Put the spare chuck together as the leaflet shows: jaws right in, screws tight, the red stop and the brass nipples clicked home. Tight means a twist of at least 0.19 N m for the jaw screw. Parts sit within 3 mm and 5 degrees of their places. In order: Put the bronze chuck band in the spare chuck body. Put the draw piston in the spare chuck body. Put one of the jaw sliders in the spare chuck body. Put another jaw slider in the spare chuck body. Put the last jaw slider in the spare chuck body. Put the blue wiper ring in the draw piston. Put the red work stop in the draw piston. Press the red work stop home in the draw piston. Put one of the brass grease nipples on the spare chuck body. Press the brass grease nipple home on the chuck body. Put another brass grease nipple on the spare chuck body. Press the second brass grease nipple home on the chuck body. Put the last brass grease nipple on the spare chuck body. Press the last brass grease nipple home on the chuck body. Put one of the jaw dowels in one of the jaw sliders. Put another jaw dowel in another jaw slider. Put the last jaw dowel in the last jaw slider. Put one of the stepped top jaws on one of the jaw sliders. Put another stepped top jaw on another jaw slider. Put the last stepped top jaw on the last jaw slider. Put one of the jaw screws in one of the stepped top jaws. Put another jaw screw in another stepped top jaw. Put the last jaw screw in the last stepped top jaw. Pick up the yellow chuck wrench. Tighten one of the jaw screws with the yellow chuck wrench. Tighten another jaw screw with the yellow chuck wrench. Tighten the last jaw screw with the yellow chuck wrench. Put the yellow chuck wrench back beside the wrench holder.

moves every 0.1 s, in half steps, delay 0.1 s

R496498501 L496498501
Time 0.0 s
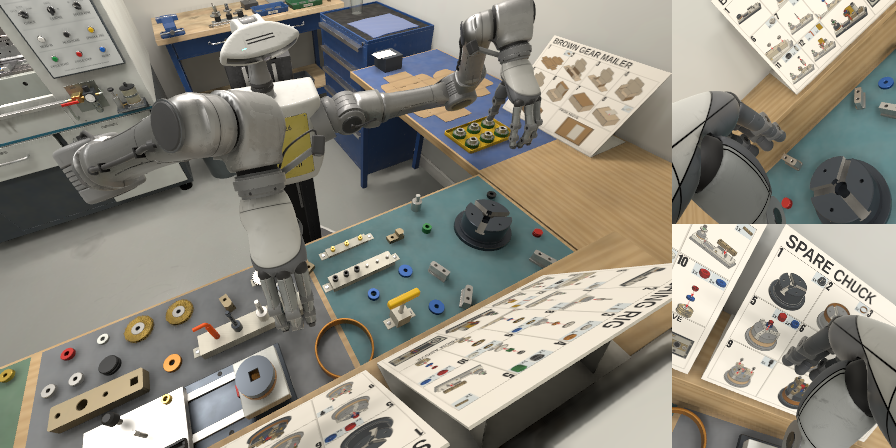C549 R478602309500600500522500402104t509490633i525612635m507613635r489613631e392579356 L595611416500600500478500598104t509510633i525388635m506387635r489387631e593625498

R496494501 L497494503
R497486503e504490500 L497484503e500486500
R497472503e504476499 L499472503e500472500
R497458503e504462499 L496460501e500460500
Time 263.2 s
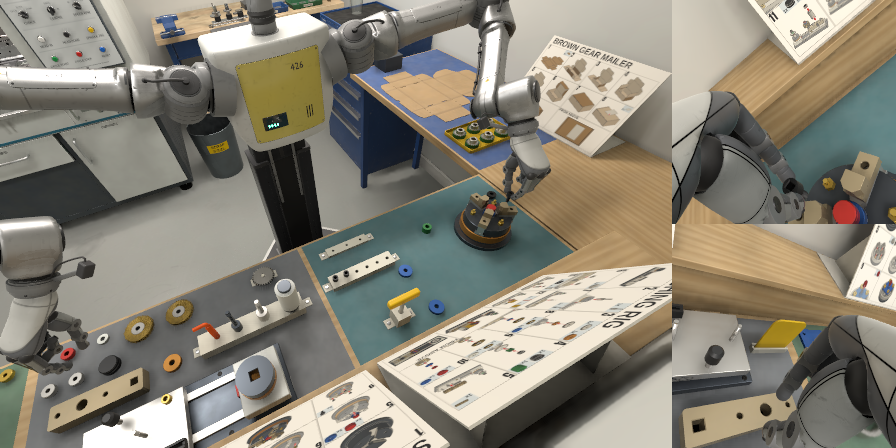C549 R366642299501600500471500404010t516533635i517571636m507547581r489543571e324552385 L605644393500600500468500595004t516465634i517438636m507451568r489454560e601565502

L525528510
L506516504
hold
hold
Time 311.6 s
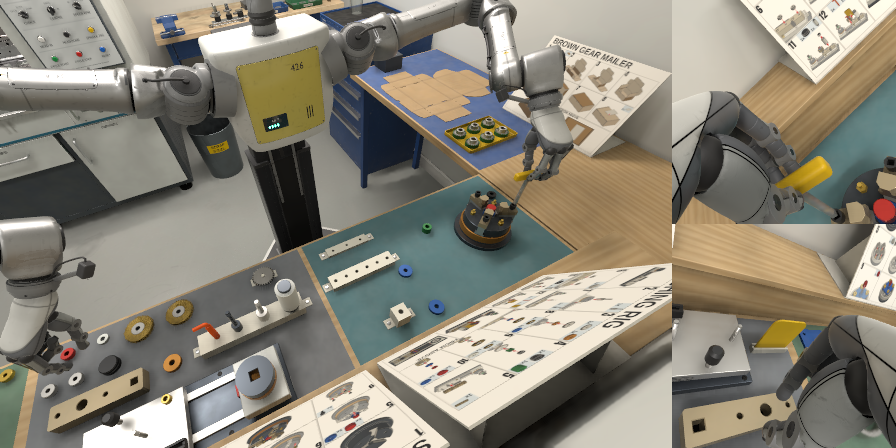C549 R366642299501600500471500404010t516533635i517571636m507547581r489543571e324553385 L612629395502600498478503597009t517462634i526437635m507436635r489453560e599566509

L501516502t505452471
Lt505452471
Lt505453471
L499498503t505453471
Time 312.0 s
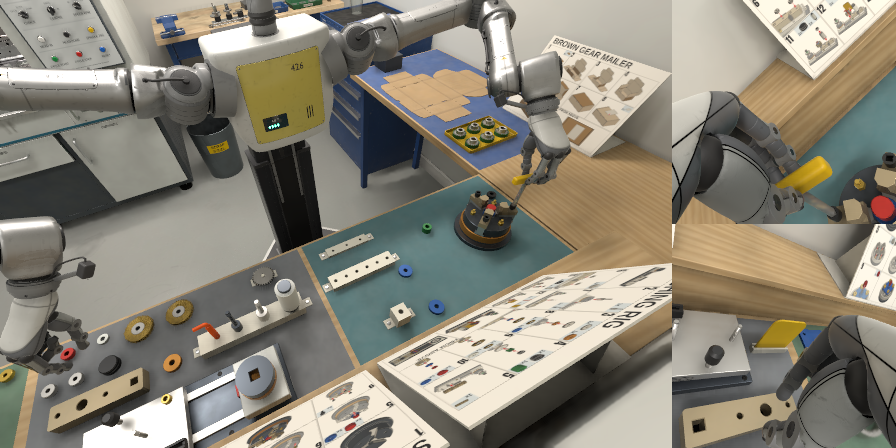C549 R366642299501600500471500404010t516533635i517571636m507547581r489543571e324553385 L612632395502600497478503597009t517462634i526437635m507437635r489453560e600567509

Lt505452471
Lt503462481i495521491m498520489
Lt500486496i498507498m499507497
L499500503t500501500i501500500m498500500
Li501499500m497499500
Li501499500
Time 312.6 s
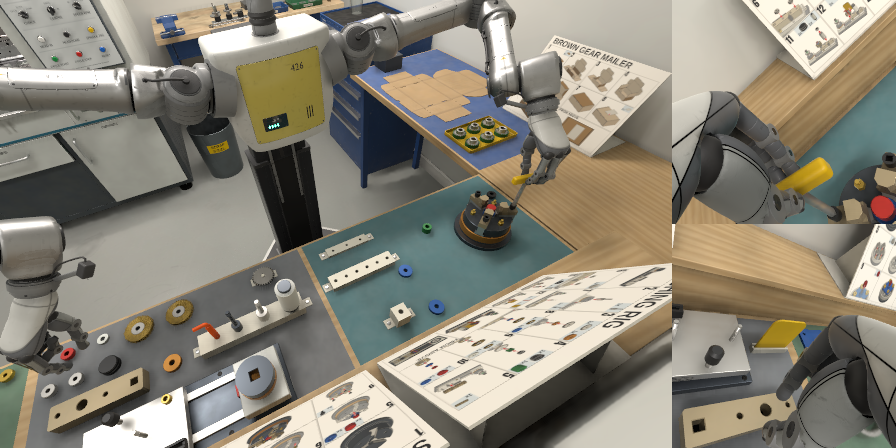C549 R366642299501600500471500404010t516533635i517571636m507547581r489543571e324553385 L612632395502600497478503597011t516463634i525436636m509436635r489453560e600567509

Lt500499500i501499500m499499500
Lt500502499i501497499m499497499
Lt499506499i500493499m499493499r500501503
Lt499509500i499491500m500491500r500503506
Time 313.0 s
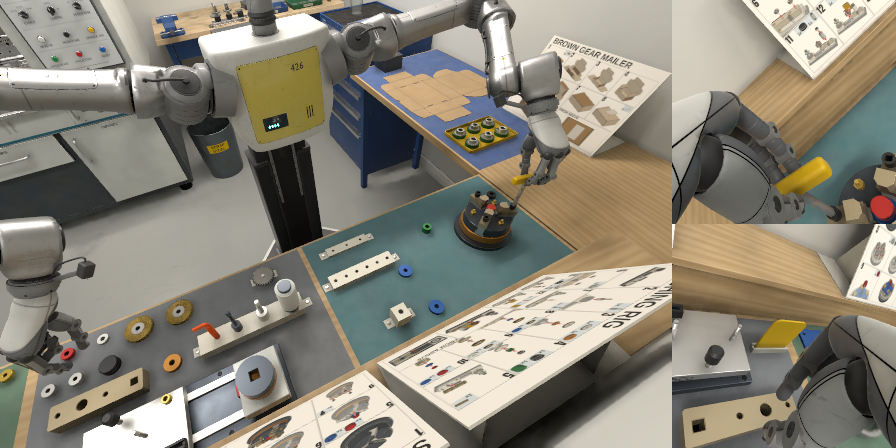C549 R366642299501600500471500404010t516533635i517571636m507547581r489543571e324553385 L612632395502600497478503597015t516465634i527434636m507433635r489453560e600567509

Lt498510501i499490501m500490501r500503507
Lt498509500i499490500m500490500r500502507
Lt498509500i500490500m500490500
Lt498510500i500490500m500490500r500500503
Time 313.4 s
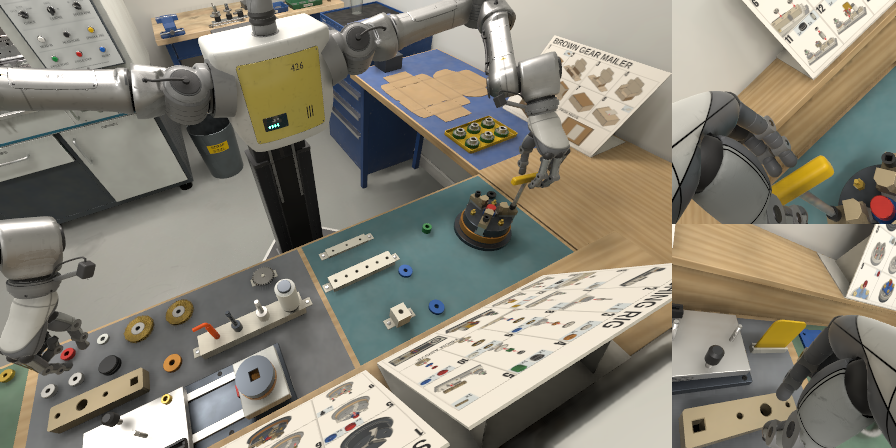C549 R366642299501600500471500404010t516533635i517571636m507547581r489543571e324553385 L612632395502600497478503597039t514476634i526422636m507421635r489457568e600567509

Lt498511500i500490500m500490500
Lt498511500i500490500m500489500
Lt498511500i500489500m500489500
Li500493500m500493500
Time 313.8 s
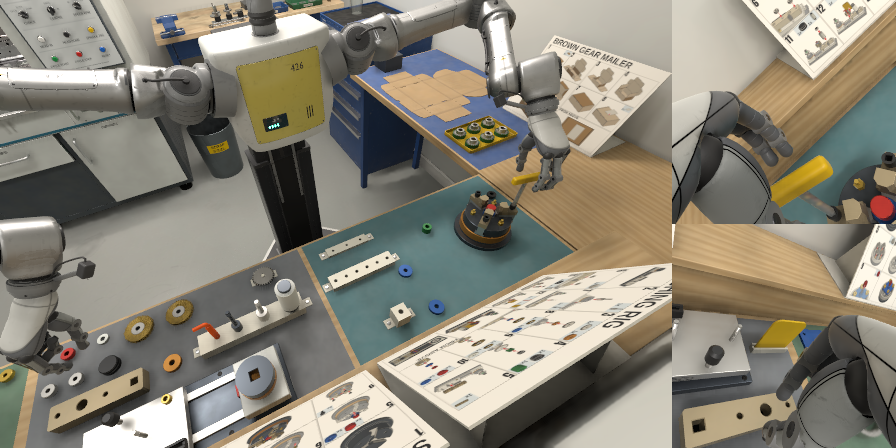C549 R366642299501600500471500404010t516533635i517571636m507547581r489543571e324553385 L612632395502600497478503597065t512490634i526408636m507408635r489457571e600567509

hold
L501498502
L504498500
L509498501502500499500
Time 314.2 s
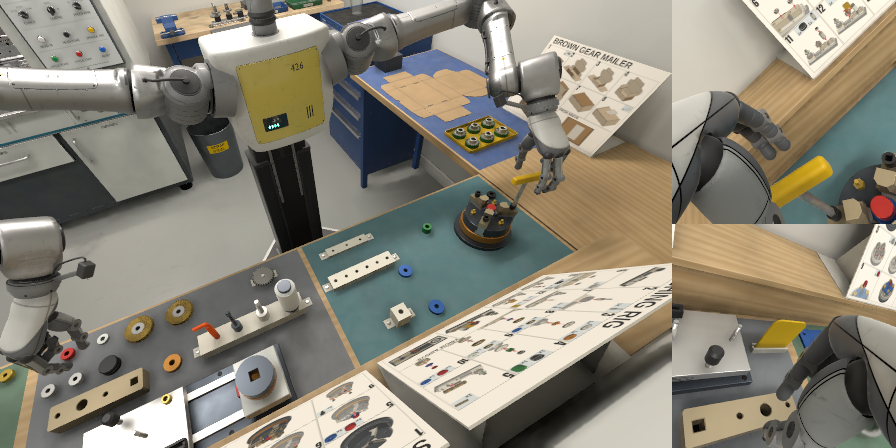C549 R366642299501600500471500404010t516533635i517571636m507547581r489543571e324553385 L612632395502600497478503597079t511497634i526401636m507401635r489457571e600567509

L518498502503500501500
L524498502e502496489
L527498503503500501500
L525496499503500501500
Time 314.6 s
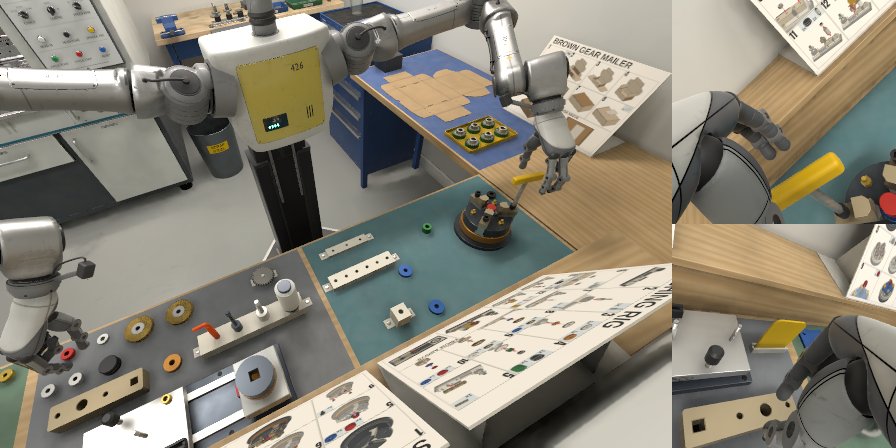C549 R366643299501600500471500404010t516533635i517571636m507547581r489543571e324553385 L615632395501600499478501597080t511497634i526401636m507401635r489457571e600567508

L524498489
L520498475500498500500
L512500459500496500500
L503498447500494500500
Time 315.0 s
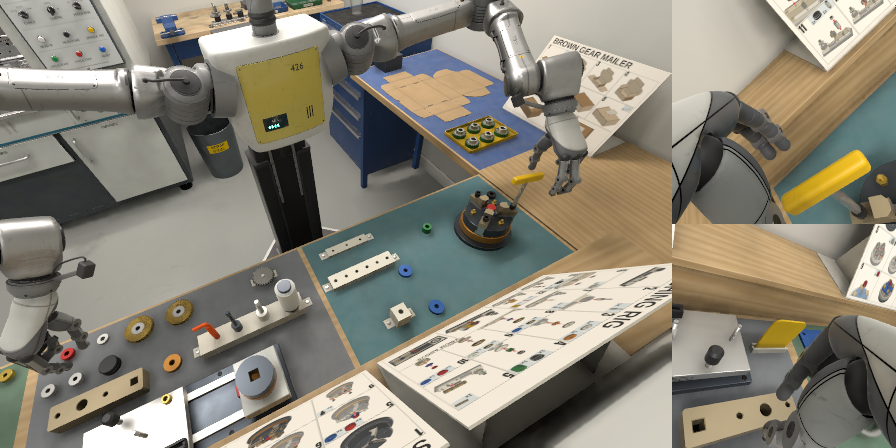C549 R366642299501600500471500404010t516533635i517571636m507547581r489543571e324553385 L620632393500600500477500597080t511497634i526401636m507401635r489457571e601568504

L487498443500492500500
L469498446499492498500
L451500461499494498500t500499500
L440500482499494498500
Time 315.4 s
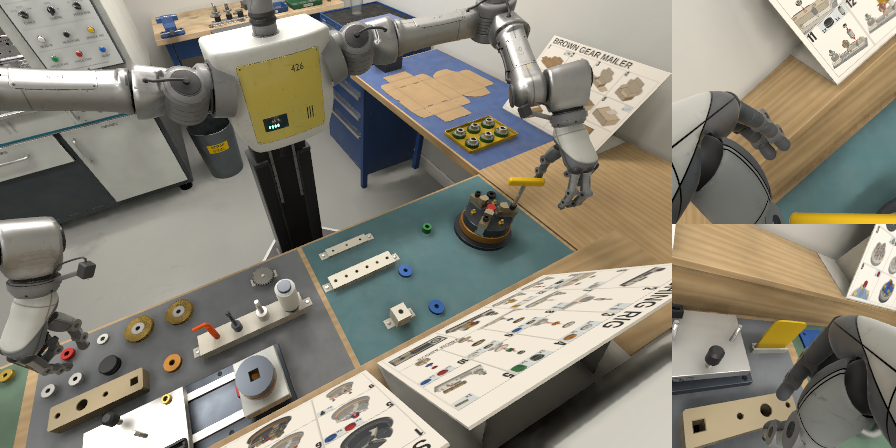C549 R366642299501600500471500404010t516533635i517571636m507547581r489543571e324553385 L618632381500600501473499596080t511498634i526401636m507401635r489457571e603573494

L442498509499492498500t500498500
L449498530498492501500
L472500549498492501500
L494500558500494500500
